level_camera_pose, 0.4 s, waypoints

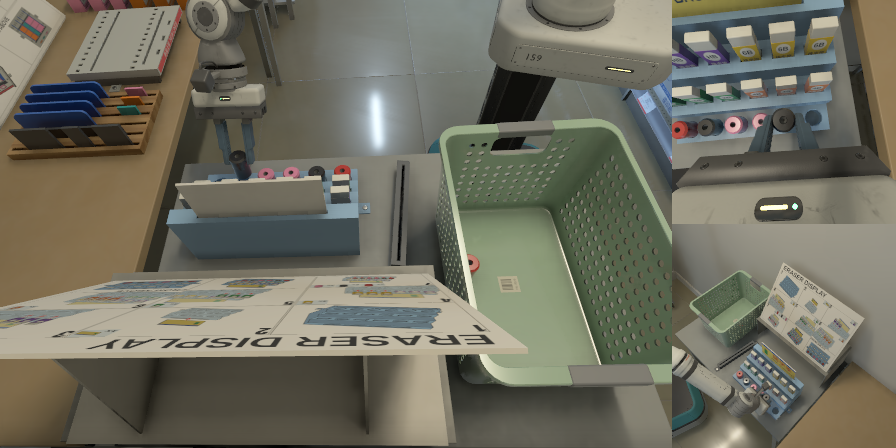R -213 529 454, -3 86 -51, -100 -2 3, 30. Camera 1427, -6 86 50, 100 7 0
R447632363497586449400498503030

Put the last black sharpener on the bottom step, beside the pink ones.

R445636363500588453400500501000
